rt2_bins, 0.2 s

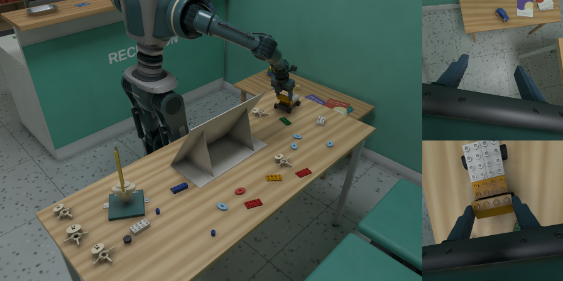R 512 -399 88, 36 4 -93, 13 -99 1, 62. L 618 260 369, 49 -20 -85, -37 -93 1, 78. Base. Camera -882 -1321 1006, 55 58 -59, 73 -69 0

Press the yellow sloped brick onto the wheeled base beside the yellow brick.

0 128 128 126 128 128 128 133 128 128 128 128 128 128 73 128 128 128
